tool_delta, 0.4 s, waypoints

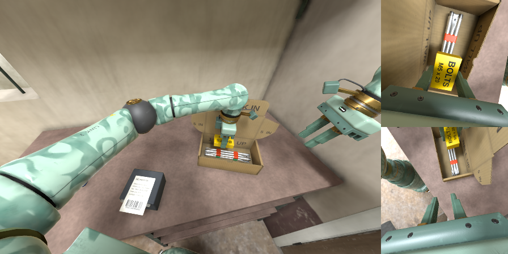R 351 286 254, -34 94 6, 18 1 98, 30. L 140 411 358, 1 100 2, -18 3 -98, 49. Base. Head 15 43. Camera 1378, 0 68 73, 100 0 0

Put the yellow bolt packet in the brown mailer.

R500500500 L530499500501501500497 B500500500
